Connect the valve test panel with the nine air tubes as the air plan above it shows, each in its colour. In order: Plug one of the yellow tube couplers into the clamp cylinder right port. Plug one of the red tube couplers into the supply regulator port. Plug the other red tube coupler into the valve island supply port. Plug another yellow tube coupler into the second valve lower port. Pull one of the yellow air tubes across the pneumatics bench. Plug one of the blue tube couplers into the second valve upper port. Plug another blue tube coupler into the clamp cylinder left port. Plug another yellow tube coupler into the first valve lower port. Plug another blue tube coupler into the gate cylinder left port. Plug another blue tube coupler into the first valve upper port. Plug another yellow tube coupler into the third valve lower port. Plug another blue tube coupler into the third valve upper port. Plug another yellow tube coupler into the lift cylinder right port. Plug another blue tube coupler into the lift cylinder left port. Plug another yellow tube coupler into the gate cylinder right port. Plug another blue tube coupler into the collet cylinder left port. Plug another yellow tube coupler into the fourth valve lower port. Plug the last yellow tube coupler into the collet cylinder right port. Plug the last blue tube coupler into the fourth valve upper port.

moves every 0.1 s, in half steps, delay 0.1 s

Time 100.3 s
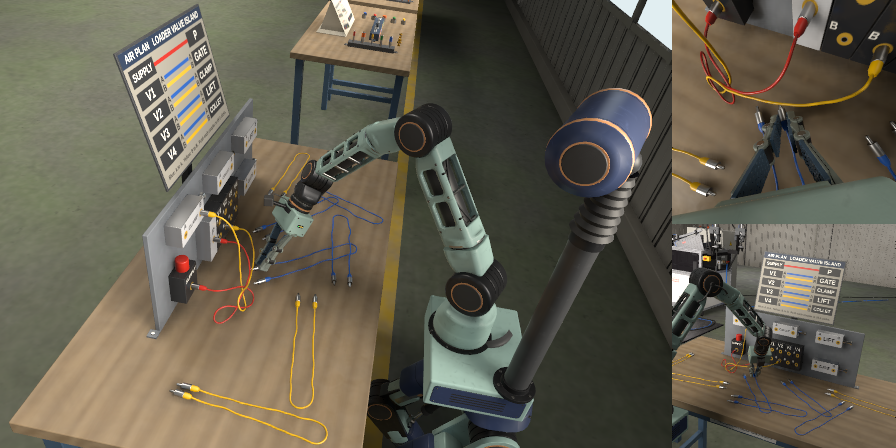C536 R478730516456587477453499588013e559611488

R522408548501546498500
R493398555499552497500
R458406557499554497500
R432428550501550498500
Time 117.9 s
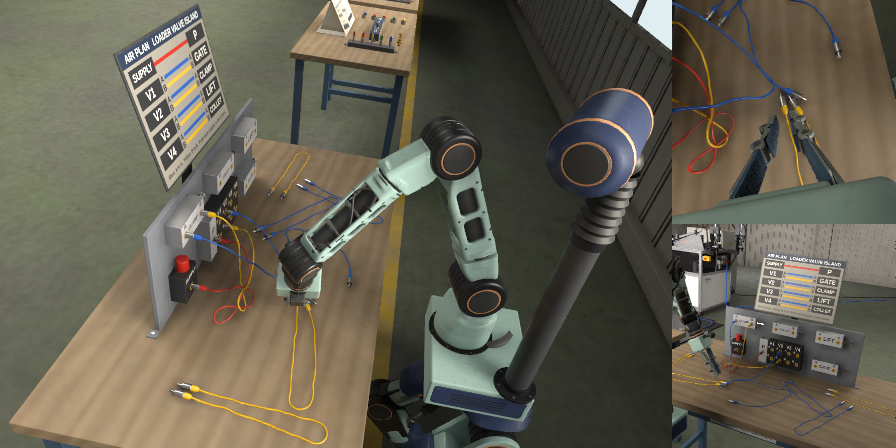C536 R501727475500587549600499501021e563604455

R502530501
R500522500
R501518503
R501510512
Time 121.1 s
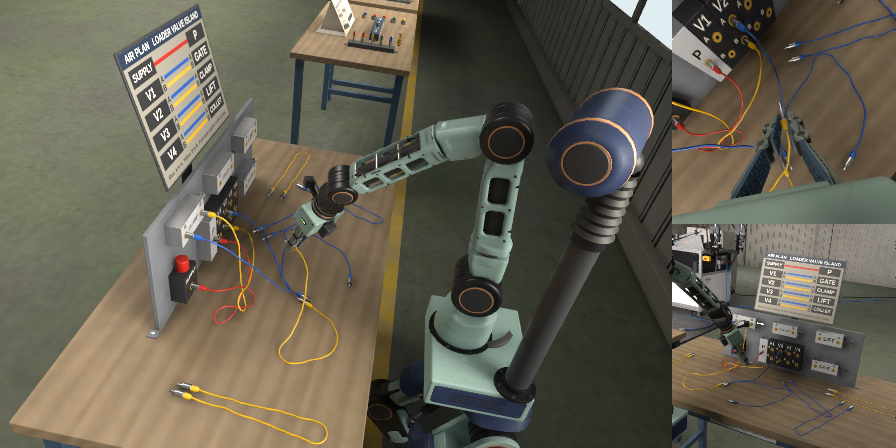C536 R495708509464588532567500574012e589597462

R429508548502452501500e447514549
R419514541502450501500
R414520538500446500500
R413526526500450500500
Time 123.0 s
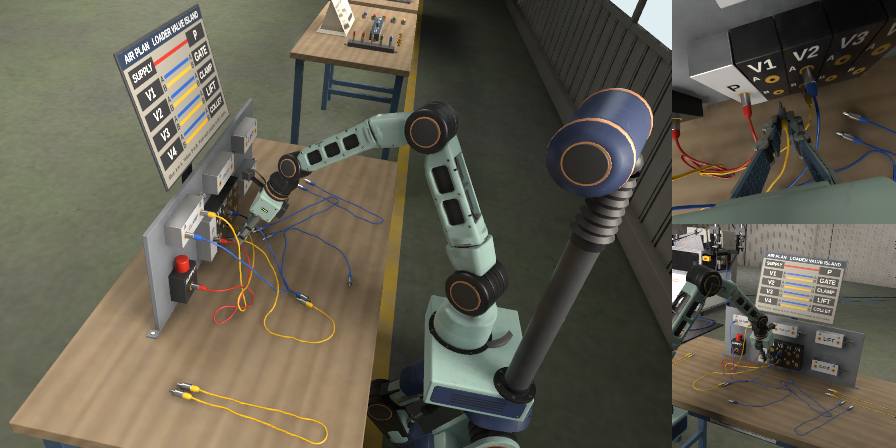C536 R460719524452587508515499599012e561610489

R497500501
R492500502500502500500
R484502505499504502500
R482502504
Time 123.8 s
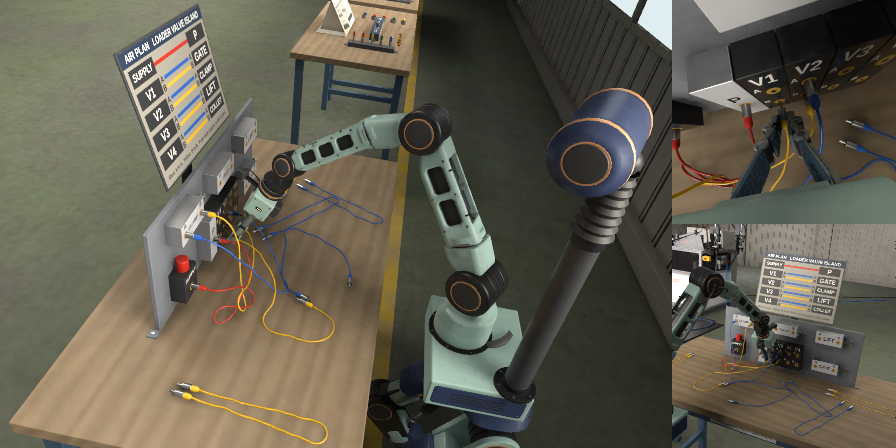C536 R455719525451587508516500599012e558612490

R490498502
hold
hold
hold
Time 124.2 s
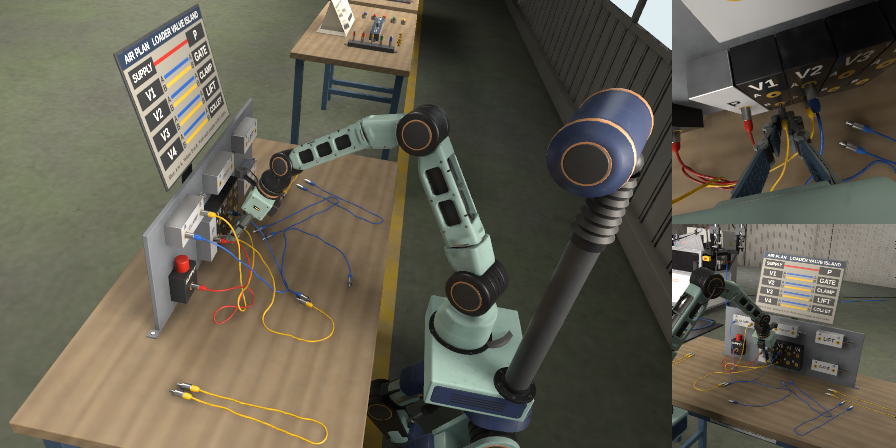C536 R454719526452587508516500599012e558613490

R487500502
R480498503
R478498504
R473496504
R470496505
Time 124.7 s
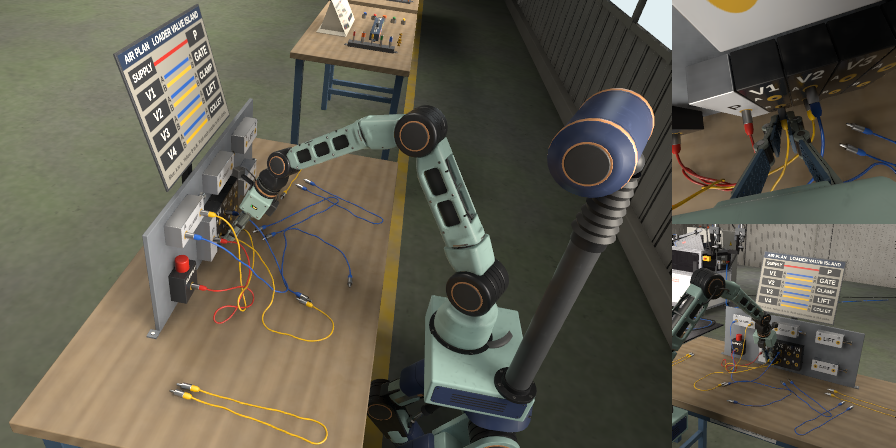C536 R453719526453588507515500599012e556614491

R473496504
hold
hold
R483500502
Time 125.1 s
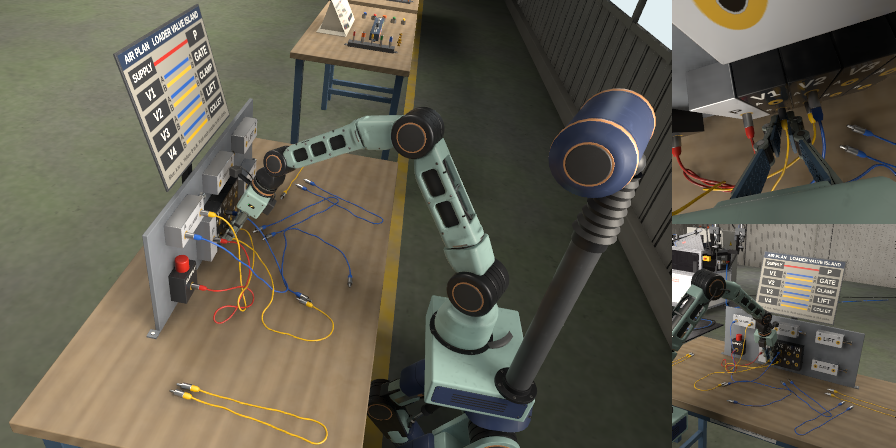C536 R452719526454588507515500599012e554615491

R492502502
R499502502
R504502500
hold
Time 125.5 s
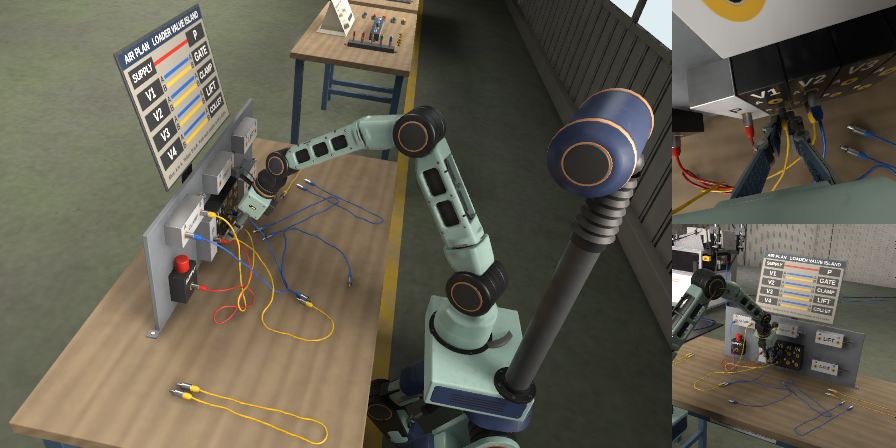C536 R452719526452587508515500599012e556614491

hold
R503502499500500500514
hold
hold
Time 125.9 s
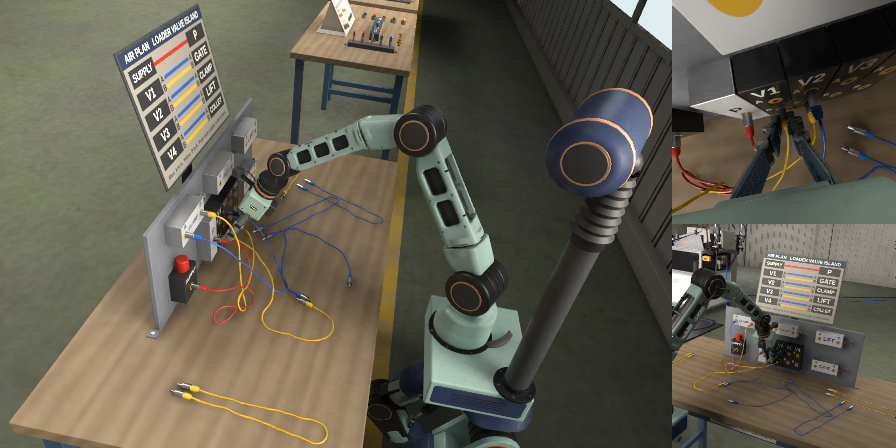C536 R452719526451587508516500599012e557614491

hold
R504496500
R520478497
R540458494
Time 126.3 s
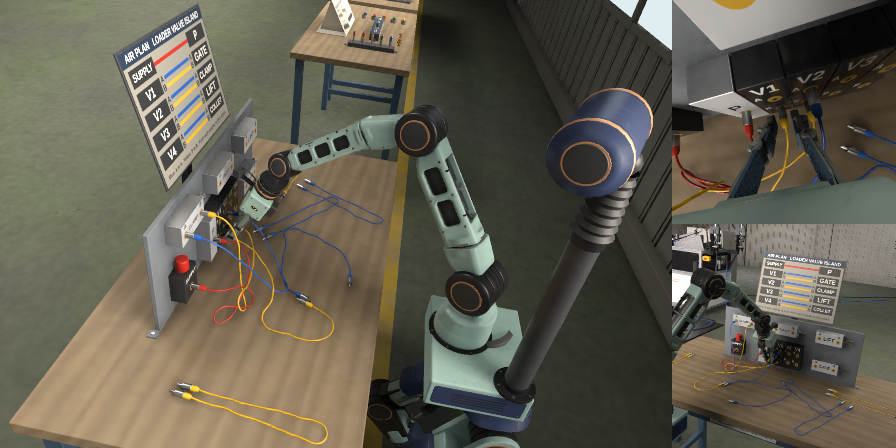C536 R453719526451587508516500599026e557613491

R557442494500494500500
R571438499501488498507
R581448514499476497500
R585464527498464499500
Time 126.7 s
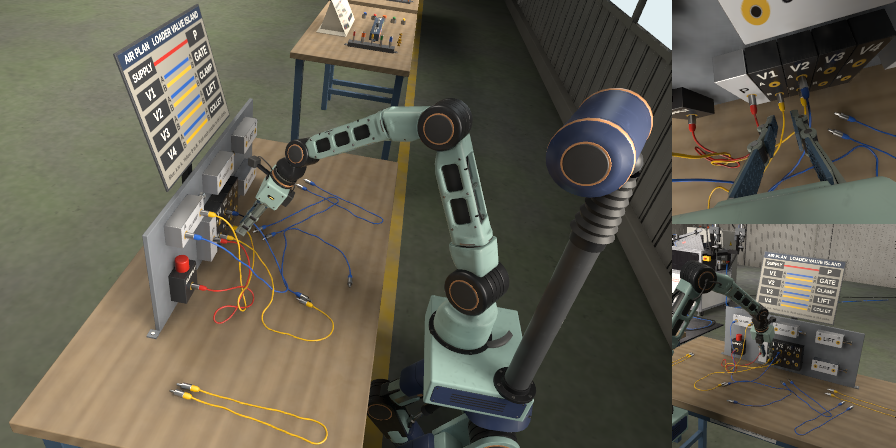C536 R464708525450587507512499599027e569606486

R582478555498456499500
R570490576498450499500
R541500597498450499500
R508508608497450501500
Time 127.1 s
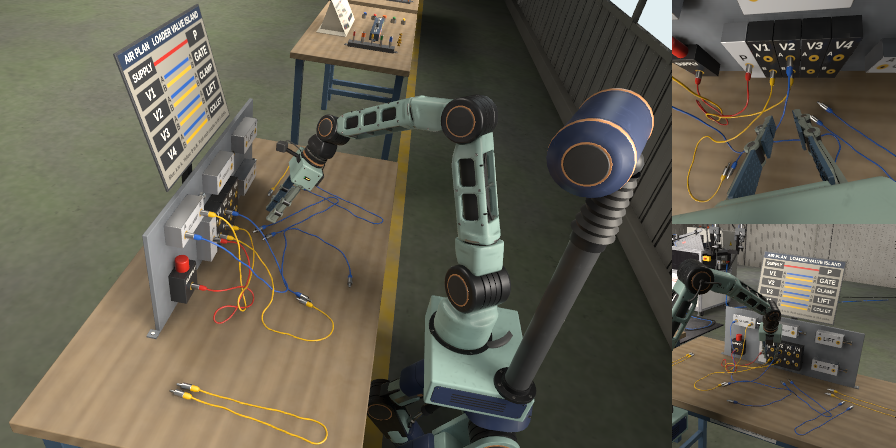C536 R482702536451587492481499598033e580606494

R472522603498450499500
R448538585500454500500
R445558561500458500500
R461574538502464501500
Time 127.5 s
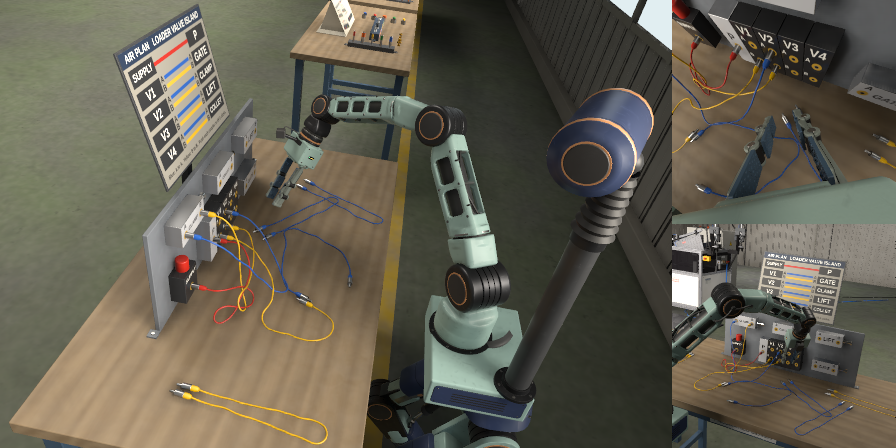C536 R478706557458587473447500585033e571625518

R478576520502474501500
R490568506501486503500
R497542501501494503500
hold
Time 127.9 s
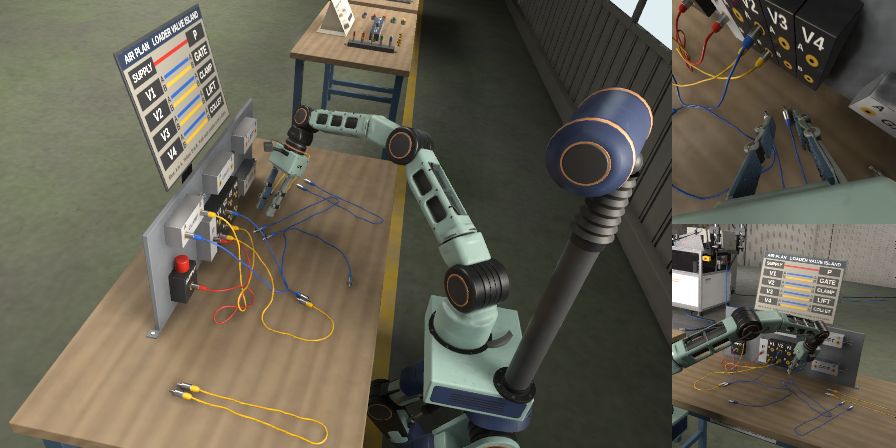C536 R472721562464587465430500572033e561643528

R500500500
hold
R498504499501500498492
R496520495
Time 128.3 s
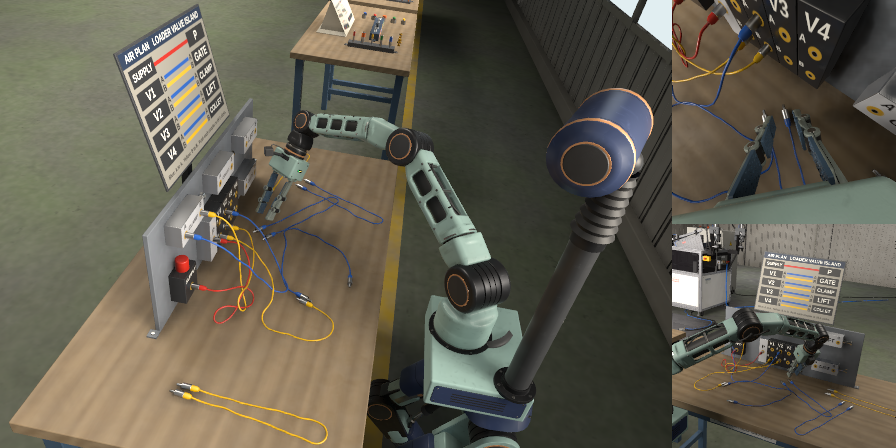C536 R472723562464586465430499571033e561644529

R491540491500498500500
R492546494
R493538496
R497530496
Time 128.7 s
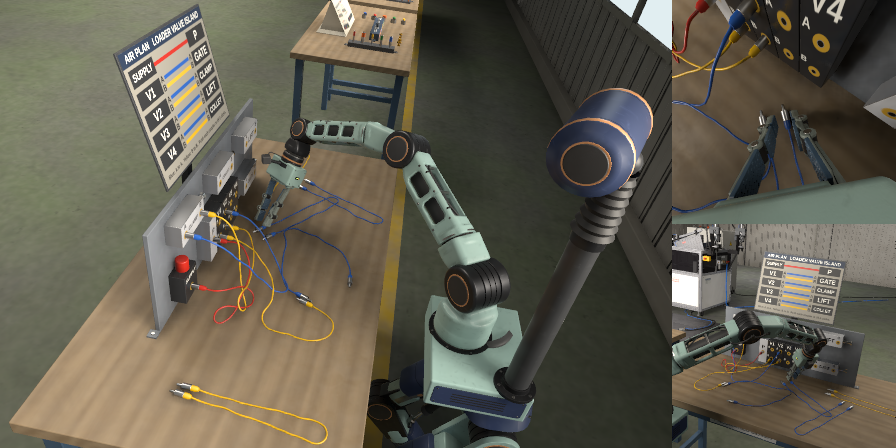C536 R471730561465587465429500571025e559646529

R500522500
R502512501
hold
hold
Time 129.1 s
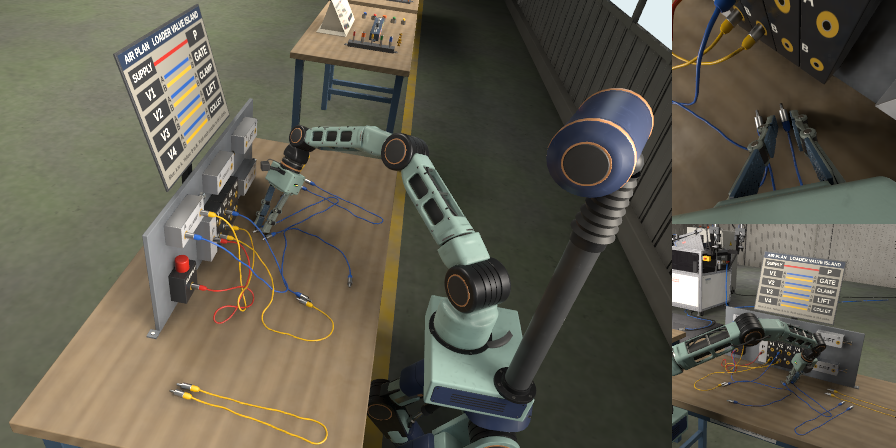C536 R470734561464586465429500571025e559648530

R502506501500498500475
hold
hold
hold
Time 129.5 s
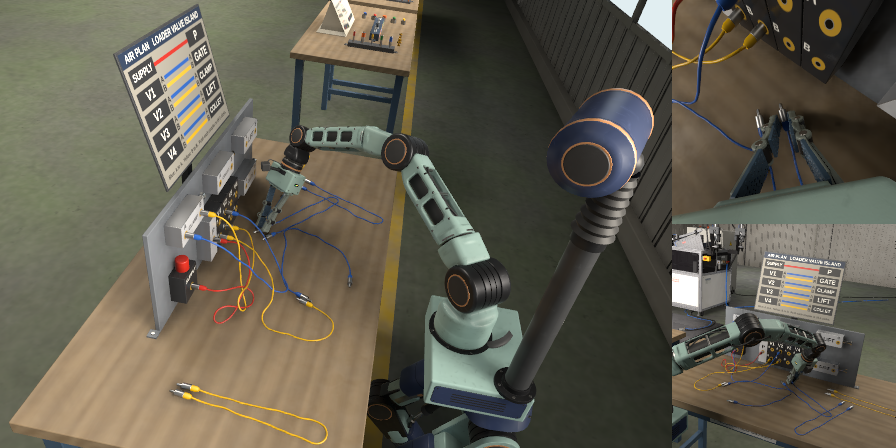C536 R471735560465586464429500570014e559648530

hold
hold
hold
hold
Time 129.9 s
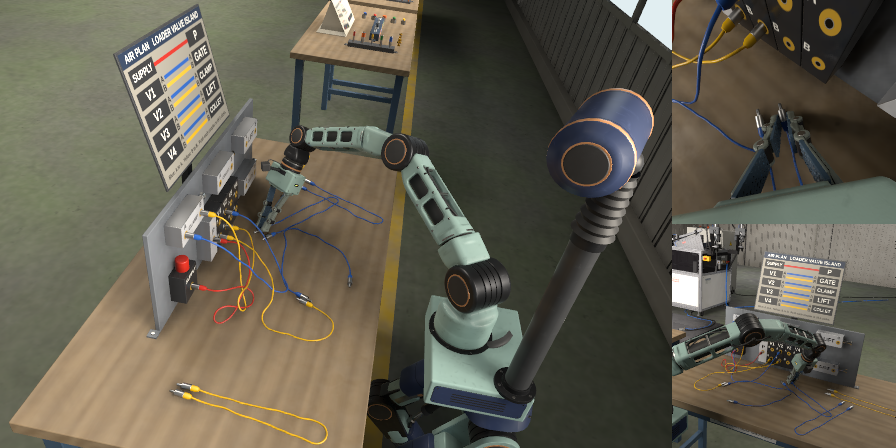C536 R471735560465586464429500570012e559648530

R498476504503506499500
R498448504503512499500
R503432504500524500500
R508440511500538500500
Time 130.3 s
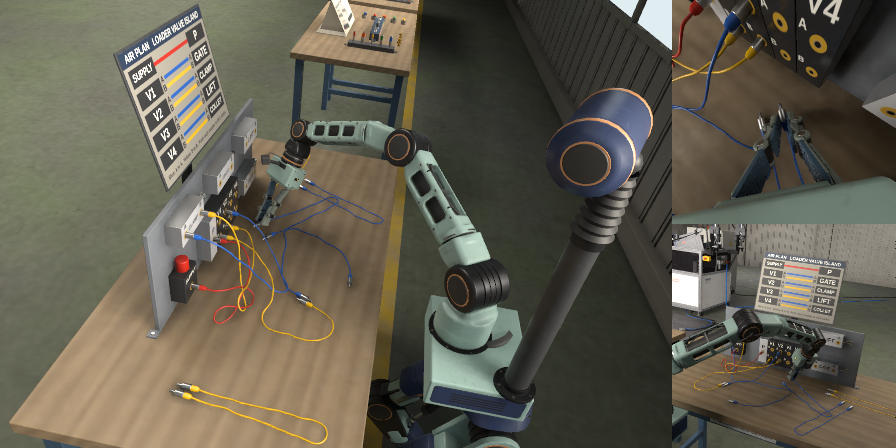C536 R470727561462587468433499575012e560644529

R514442525500550500500
R521442536500556500500
R529448547500560500500
R533458556500560500500
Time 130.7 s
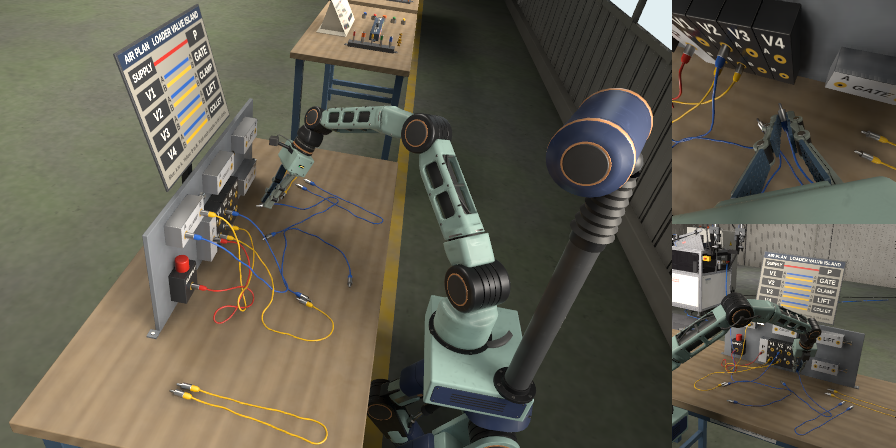C536 R474715567453587484467499594012e567630522

R524470561500556500500
R509482559500550500500
R481504544501538498500
R459518530501526498500
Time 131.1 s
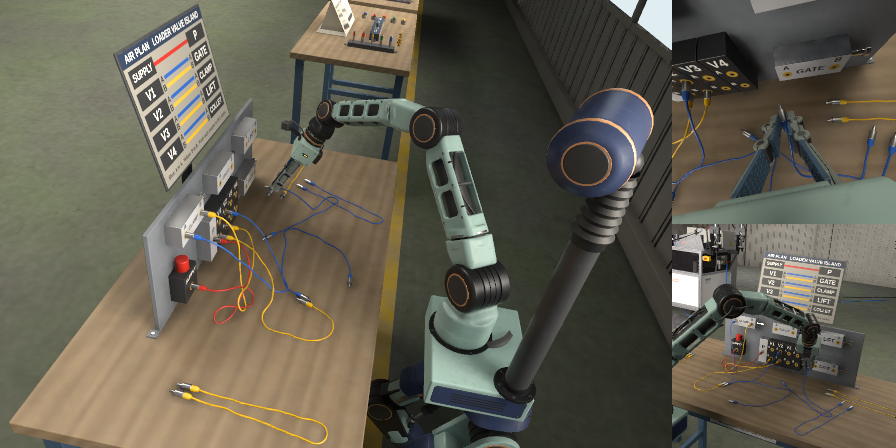C536 R478709580450587503506500600012e570623516

R450528517500514500500
R454526509
R473516504
R490506502
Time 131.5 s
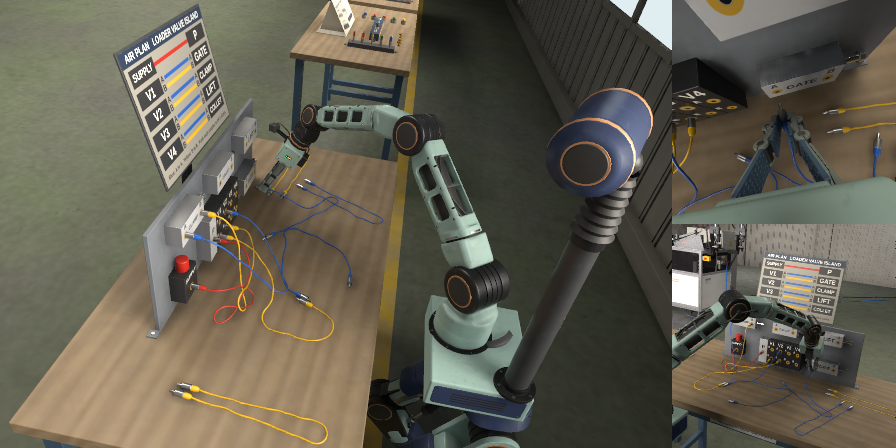C536 R468715583451587507515500599012e562628517

hold
hold
R491498500502504501500
R484498500502506501500
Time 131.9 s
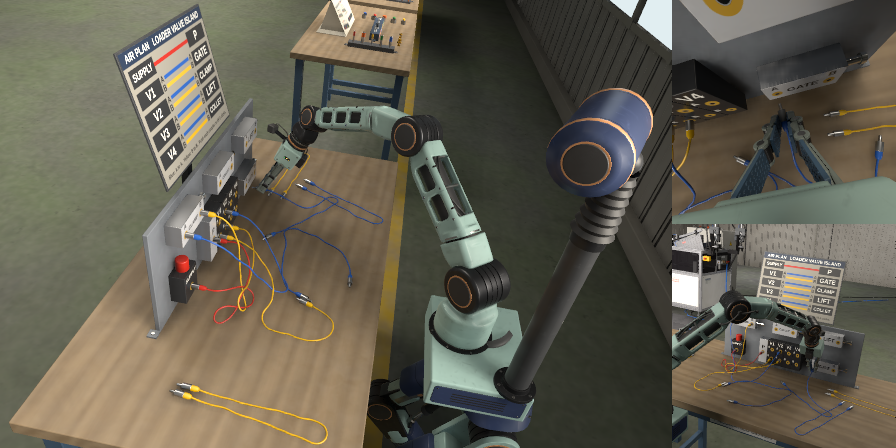C536 R468715584451587508516500599012e561629517

R481500501
R485500503
R487500502
R490500502
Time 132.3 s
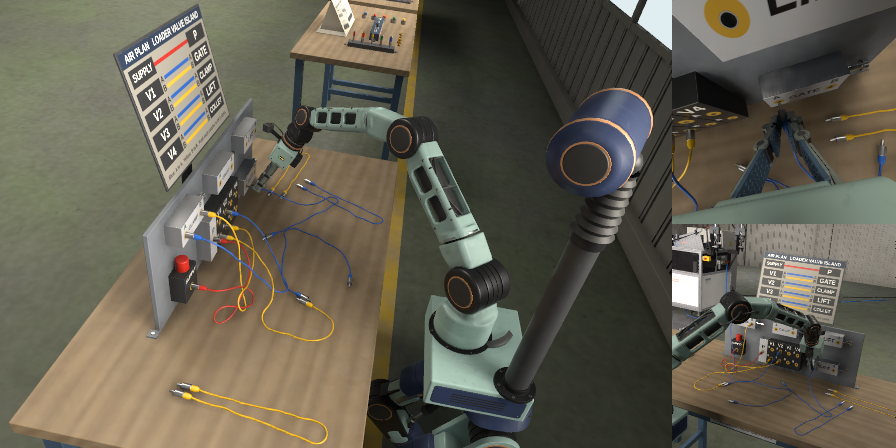C536 R464715584451587510518499598012e558630517

R493500501
R493498501
R493498501
hold
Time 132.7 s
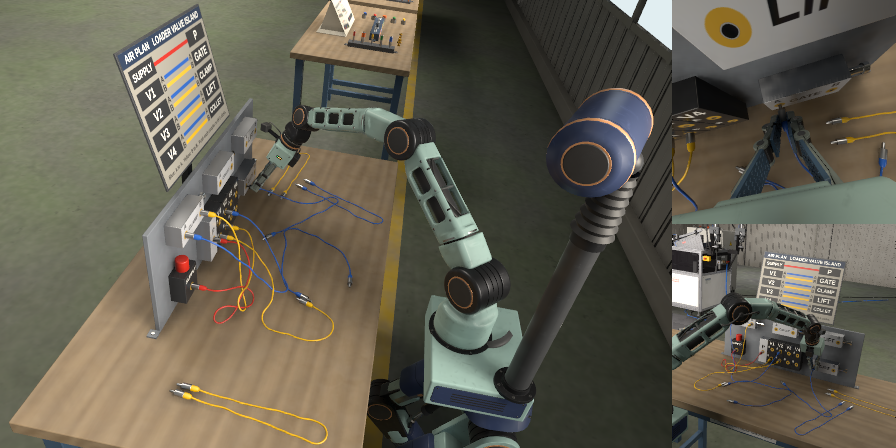C536 R463715584451587510518499598013e557632517

hold
R488498501
R480498503
R476498503
R476496503
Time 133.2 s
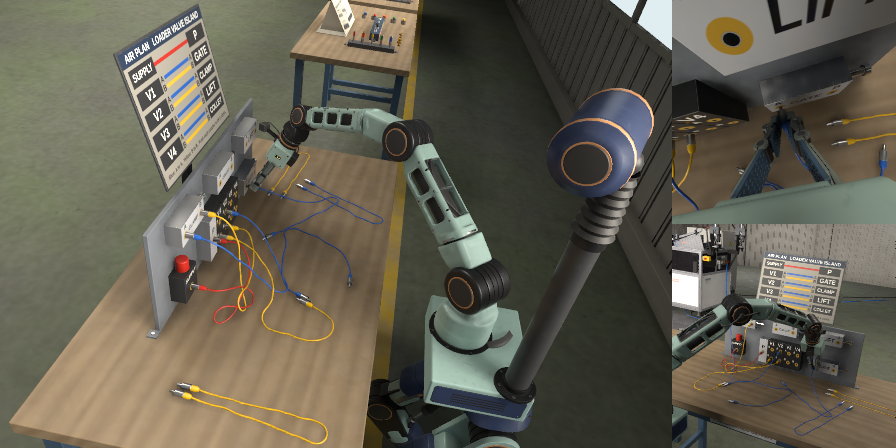C536 R462715584452587509518499598013e556633517

R471496503
R470496505
R476496503
hold
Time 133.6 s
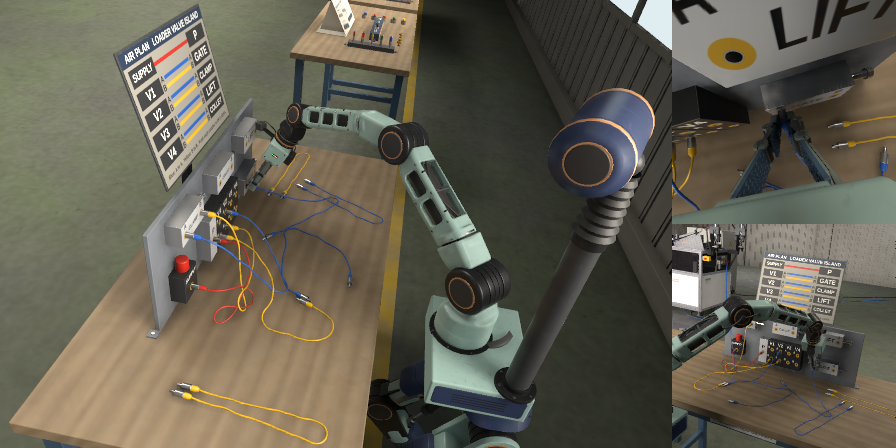C536 R460715584453588509517500598013e554635518

hold
R486498501
R493500501
R498500499
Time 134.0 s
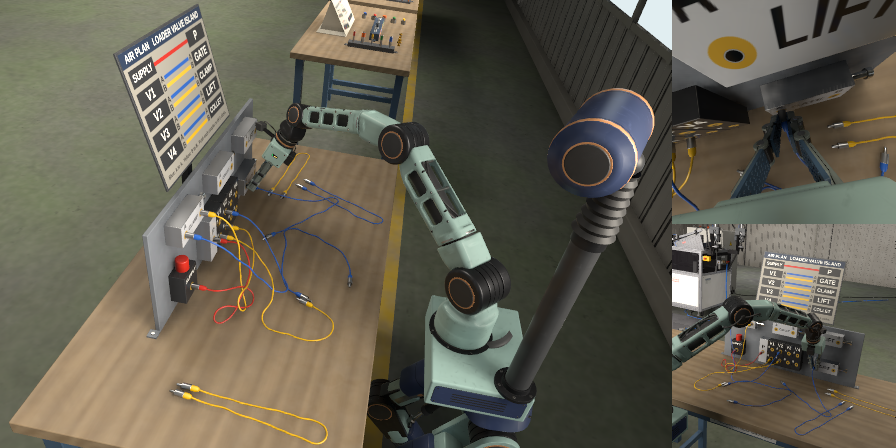C536 R460715584452587509518499598013e554635518

R504500497
R504500497
hold
hold
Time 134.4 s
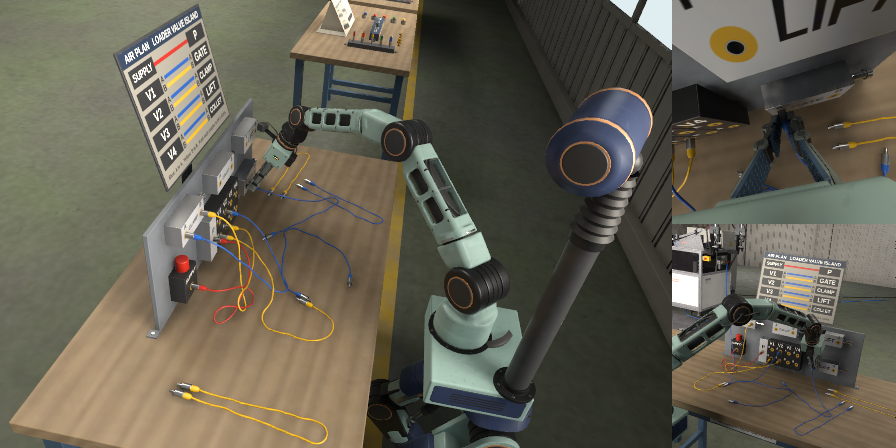C536 R460715584451586510518499598013e556633517

R504500497498500499514
hold
hold
R502500501
hold
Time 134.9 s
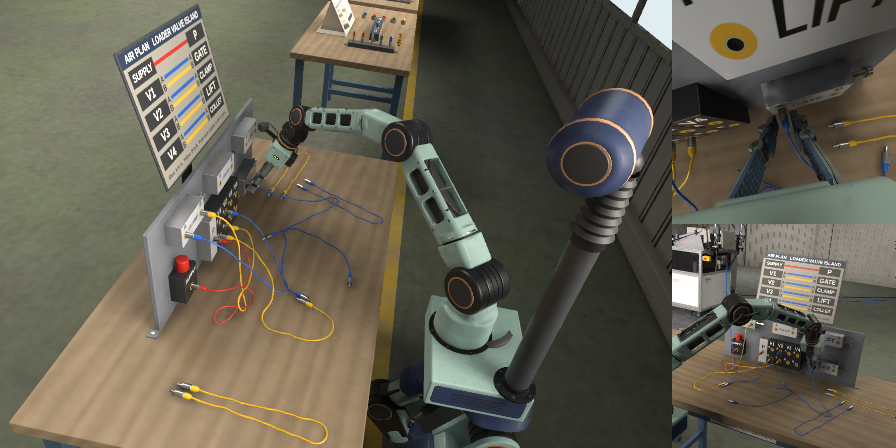C536 R461715584451587510518499598027e556633517

hold
R510488498
R528468494
R545452488502498501500
